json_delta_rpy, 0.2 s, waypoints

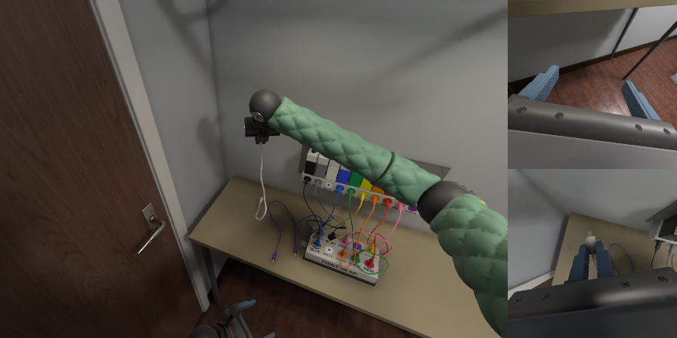R 855 13 1197, 50 6 -87, 12 -99 0, 13. L 418 -4 813, 48 -72 -50, -83 -56 0, 100. Base. Camera 146 5 1672, 76 3 -65, 4 -100 0

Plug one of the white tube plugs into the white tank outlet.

{"right": {"position": {"x": -31.4, "y": -28.5, "z": 21.6}, "rotation": {"roll": -0.1, "pitch": 0.5, "yaw": -4.0}, "grip": 0.00}, "left": {"position": {"x": -0.2, "y": 0.1, "z": 0.2}, "rotation": {"roll": 0.1, "pitch": 0.0, "yaw": 0.0}}, "base": {"forward": 0.1, "left": -0.1, "turn_left": 0.0}}
